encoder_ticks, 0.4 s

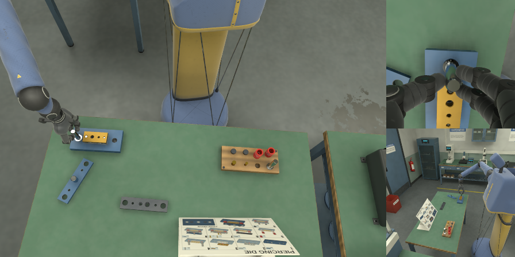R joints 98 90 -126 107 -66 -7 -63, 453 -697 111, -5 1 -100, -98 19 5, 13, tips 0 -18 176, 15 16 178, -15 18 178. Torso joints 933. Base. Camera 1015 -320 1323, -39 13 -91, 15 99 7
3164,3067,609,3270,1302,1965,1336,13,0,-18,176,15,16,178,-15,18,178,933,0,0,2048

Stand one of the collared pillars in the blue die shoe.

3182,3086,658,3339,1243,1927,1390,39,0,-31,176,15,31,178,-15,31,177,933,0,0,2048
